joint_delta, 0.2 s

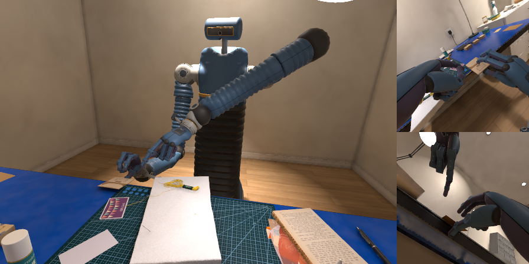R joints 19 3 2 95 -13 23 19, 854 -254 751, 99 10 0, 0 -1 100, 48, tips 15 10 144, 24 73 142, 6 73 142, -9 32 71. L joints 116 15 -126 101 27 -36 122, 795 -147 781, 18 -36 -91, -93 25 -28, 0, tips 34 -90 107, 29 -118 142, 5 -31 67, -9 -29 61. Torso joints 237. Camera 1411 101 1103, -94 -17 -29, -19 98 3

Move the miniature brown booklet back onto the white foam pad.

R505500500494500501500499t500500500i499500500m500500500r500500499 Lt501500500i500500500m500500500r500500500
